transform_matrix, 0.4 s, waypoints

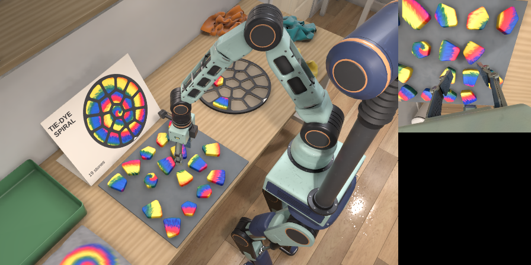R 415 188 79, 0 0 -100, 31 -95 0, 72. Base. Camera -95 760 1224, 36 -47 -80, -79 -61 0
matrix: 0.949 0.314 -0.004 0.415 0.314 -0.949 -0.001 0.188 -0.004 -0.001 -1.000 0.079; gripper: 0.072
base: 0.000 0.000 0.000

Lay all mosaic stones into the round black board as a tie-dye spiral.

matrix: 0.986 -0.164 0.001 0.389 -0.164 -0.986 0.003 0.348 0.001 -0.003 -1.000 0.077
